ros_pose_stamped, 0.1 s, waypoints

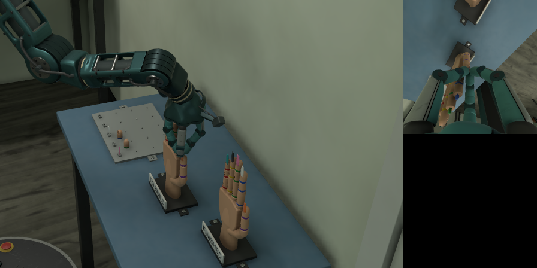R 586 5 195, -4 -2 -100, -75 -66 4, 2, tips 0 -11 152, 8 4 151, -7 4 152. Base. Camera 905 -1133 1088, -19 79 -58, 96 27 5
pose: {position: {x: 0.5865, y: 0.0051, z: 0.1945}, orientation: {x: 0.911, y: -0.411, z: -0.013, w: 0.018}}
gripper: {position: 0.0019}
thumb: {thumb_x: 0.0000, thumb_y: -0.0111, thumb_z: 0.1518}
index: {index_x: 0.0075, index_y: 0.0044, index_z: 0.1515}
middle: {middle_x: -0.0069, middle_y: 0.0040, middle_z: 0.1524}
base: {forward: 0.0000, left: 0.0000, turn_left: 0.000}

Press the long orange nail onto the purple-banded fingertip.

pose: {position: {x: 0.5874, y: 0.0052, z: 0.2279}, orientation: {x: 0.911, y: -0.412, z: -0.012, w: 0.017}}
gripper: {position: 0.0081}
thumb: {thumb_x: 0.0000, thumb_y: -0.0165, thumb_z: 0.1514}
index: {index_x: 0.0128, index_y: 0.0075, index_z: 0.1513}
middle: {middle_x: -0.0126, middle_y: 0.0071, middle_z: 0.1516}
base: {forward: 0.0003, left: 0.0000, turn_left: 0.000}
